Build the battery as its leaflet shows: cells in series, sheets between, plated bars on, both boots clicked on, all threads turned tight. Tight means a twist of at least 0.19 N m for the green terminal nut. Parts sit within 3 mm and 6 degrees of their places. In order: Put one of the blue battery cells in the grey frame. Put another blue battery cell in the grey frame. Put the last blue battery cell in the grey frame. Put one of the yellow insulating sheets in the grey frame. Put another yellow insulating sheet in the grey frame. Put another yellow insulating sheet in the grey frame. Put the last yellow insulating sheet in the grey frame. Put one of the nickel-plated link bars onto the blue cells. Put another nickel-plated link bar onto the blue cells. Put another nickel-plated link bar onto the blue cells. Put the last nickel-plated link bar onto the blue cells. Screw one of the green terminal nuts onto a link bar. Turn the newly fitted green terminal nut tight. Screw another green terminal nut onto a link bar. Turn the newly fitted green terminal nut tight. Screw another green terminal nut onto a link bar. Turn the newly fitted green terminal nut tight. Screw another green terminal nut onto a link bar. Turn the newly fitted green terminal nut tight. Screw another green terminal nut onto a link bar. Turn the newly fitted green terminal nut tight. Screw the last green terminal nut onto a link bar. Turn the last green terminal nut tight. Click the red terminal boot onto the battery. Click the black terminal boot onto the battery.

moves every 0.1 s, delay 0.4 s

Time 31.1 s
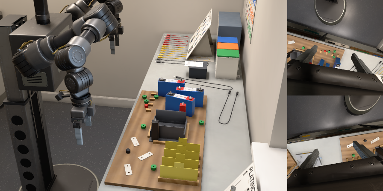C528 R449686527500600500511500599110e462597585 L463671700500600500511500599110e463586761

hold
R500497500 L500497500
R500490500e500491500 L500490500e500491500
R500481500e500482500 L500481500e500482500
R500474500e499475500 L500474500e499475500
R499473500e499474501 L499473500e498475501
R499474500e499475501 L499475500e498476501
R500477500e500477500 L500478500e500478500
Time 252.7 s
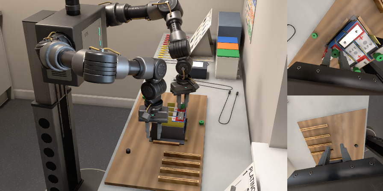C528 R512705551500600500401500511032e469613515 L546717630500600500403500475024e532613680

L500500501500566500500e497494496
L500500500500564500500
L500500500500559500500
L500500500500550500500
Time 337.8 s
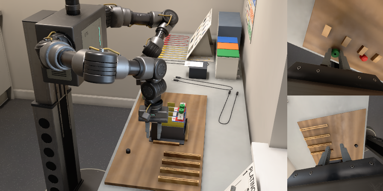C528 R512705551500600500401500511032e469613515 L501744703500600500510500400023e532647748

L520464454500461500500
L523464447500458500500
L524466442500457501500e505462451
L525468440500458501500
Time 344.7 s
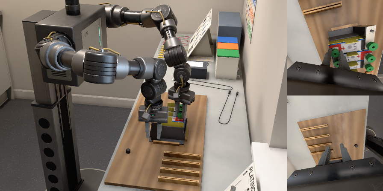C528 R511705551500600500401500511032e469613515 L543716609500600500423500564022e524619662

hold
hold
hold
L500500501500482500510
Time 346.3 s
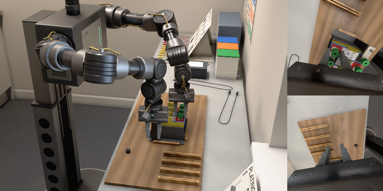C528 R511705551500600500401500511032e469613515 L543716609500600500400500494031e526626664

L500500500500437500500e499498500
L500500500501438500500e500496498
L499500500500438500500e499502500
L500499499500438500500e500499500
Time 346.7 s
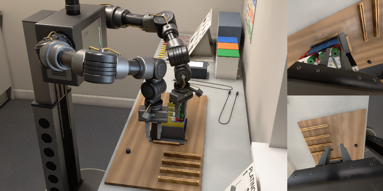C528 R511705551500600500401500511032e469613515 L542716609499600500437500422031e526627664

L500501500500438500500e498500499
L500501500501437500500e500500498
L501498500501437500500e499500498
L500500500500438500500e500500500
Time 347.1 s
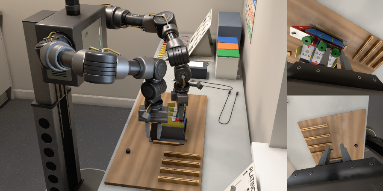C528 R512705551500600500401500511032e469613515 L542716608500600500515500401031e526627664

L500500500500437500500e499501500
L500500500500437500500e500501500
L500500501500437500500e500501501
L500500501500438500500e500497501
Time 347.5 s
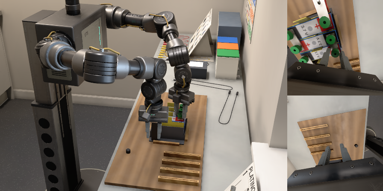C528 R512705551500600500401500511032e469613515 L543716608500600500583500444031e526627663

L500500501500439500500
L500499500500444500500
L500500500500455500481e501508501
L501500500500487500500
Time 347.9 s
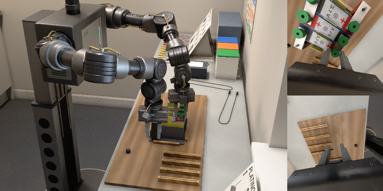C528 R512705551500600500401500511032e469613515 L543716608500600500597500524031e526627664

L501500500500522500500
L500499500500549500500
L500499500500561500500
L500499500500564500500e496482496
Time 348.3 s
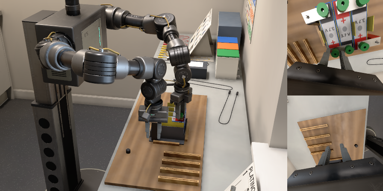C528 R511705551500600500401500511032e469614515 L542716608500600500555500583031e527629664

L499499500500565500500
L499499500500565500500
L499499500500565500500e496489496
L499499500500565500500e498495498
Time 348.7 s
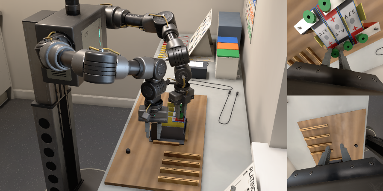C528 R511705551500600500401500511032e469613515 L543717608500600500588500548023e526626663

L499499500500565500500e500500500
L499499500500564501500e501502501
L499499501500564501500
L499499501500565500500e500499500
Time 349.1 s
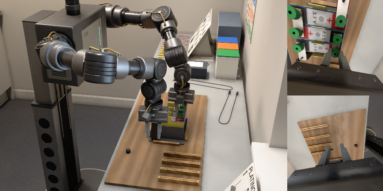C528 R512705551500600500401500511032e469613515 L543717608500600500594500465023e524620662

L499499501500565500500e500500500
L499499501500564501500e501502501
L499499501500565501500e500500500
L499499501500564500500e501501501
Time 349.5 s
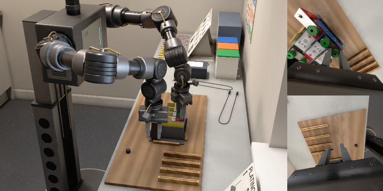C528 R512705551500600500401500511032e469613515 L543717608500600500533500406023e524620662

L499499501500565500500e500500500
L499499501500565501500e500497501
L500499501500565501500e500497501
L500499501500565500500e500500500
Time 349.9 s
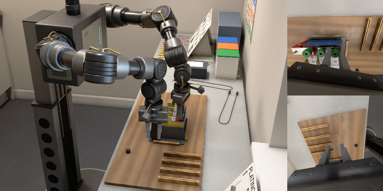C528 R512705551500600500401500511032e469613515 L543717608500600500450500413023e524620662

L500499501500565500500e501502501
L500499501500565501500e501502501
L500499501500565501500e500500500
L500499501500565500500e499497499
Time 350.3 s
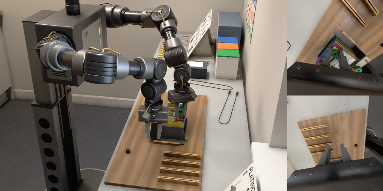C528 R512705551500600500401500511032e469613515 L543717608500600500402500481023e524619662

L500499501500564500500
L500499501500560500500
L500499501500551500500
L500499501500531500500
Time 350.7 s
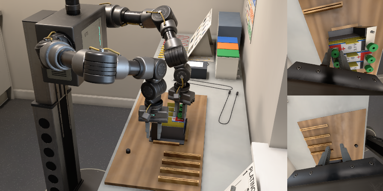C528 R512705551500600500401500511032e469613515 L543717608500600500422500563023e525620662

L500499500500514500500
hold
hold
hold
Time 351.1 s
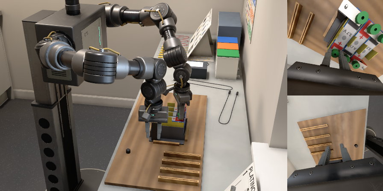C528 R511705551500600500401500511032e469613515 L543717609500600500489500599023e523616661

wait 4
L501498500500482500510
L501498500500463500508
L500498501500447500500
L500500501500440500500
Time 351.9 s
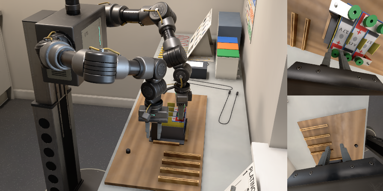C528 R512705551500600500401500511032e469613515 L543717609500600500501500600023e523615660

L499500500500437500500
L500500500501436500500
L499500500501435500500
L499500500500435500500
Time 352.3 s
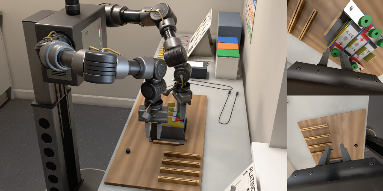C528 R511705551500600500401500511032e469613515 L543716608500600500462500593031e524618662

L499500501500435500500e504510504
L500500501500435500500e502504502
L500500500500435500500e500499500
L499500500500436499500
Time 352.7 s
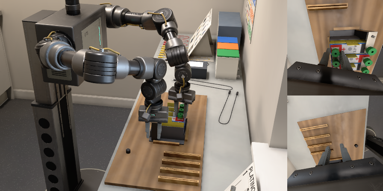C528 R512705551500600500401500511032e469613515 L543716608500600500406500533031e525624663

L499499500500436500500e500500499
Re500501500 L500500500500435500500e499500498
L500500500500436500500e499498499
L499501500500436500500e499501500
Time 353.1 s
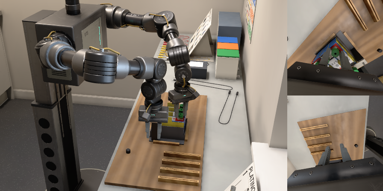C528 R512705551500600500401500511032e469613515 L543716609500600500414500449031e526626664

L500498499500435500500e500498500
L500501500500435500500e499499499
L500501500500436500500
L501498500500435500500e500500500
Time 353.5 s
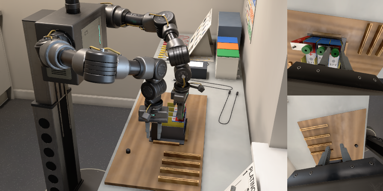C528 R511706552500600500401500511032e469614515 L542717609500600500482500402031e526627664

L500501501500436500500e499498499
L500499500501436500500e498498497
L500500500500435500500e500501500
L500500500500435500500e500503500
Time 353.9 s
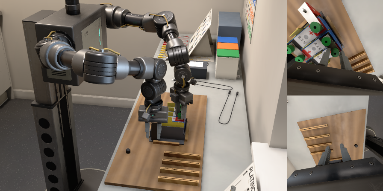C528 R512705551500600500401500511032e469613515 L543716608500600500563500423031e526627664

L501499500500436500500e501498500
L500500500500437500500e500498499
L500500501500440500500e500499500
L500499500500452500481
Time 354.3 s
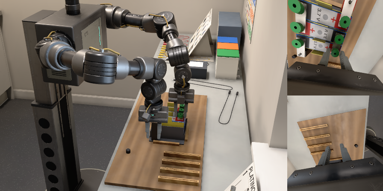C528 R511706551500600500401500511032e469614515 L543716608500600500600500498031e526627663

L500499500500486500500
L499501500500522500500
L499501500500549500500
L499501500500560500500
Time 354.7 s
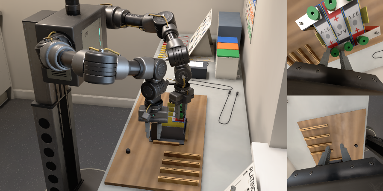C528 R511705551500600500401500511032e469614515 L543716608500600501569500572031e526627663

L499501500500565500500e497483498
L499501501500565500500
L500501501500566500500
L500501501500565500500e499497499
